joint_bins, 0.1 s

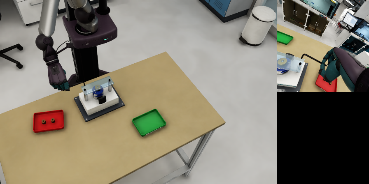R joints 65 22 28 102 44 31 -64, 518 -242 207, 16 17 -97, 98 -13 14, 0, tips 19 38 105, 19 52 107, 7 45 62, -10 43 56, -22 41 51. Torso joints 672. Base. Camera 1347 -325 1255, -52 29 -80, 43 90 5

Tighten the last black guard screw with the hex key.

127 127 127 127 127 130 130 1 128 128 128 128 128 128 128 128 128 128 128 128 128 128 128 128 128 128 128
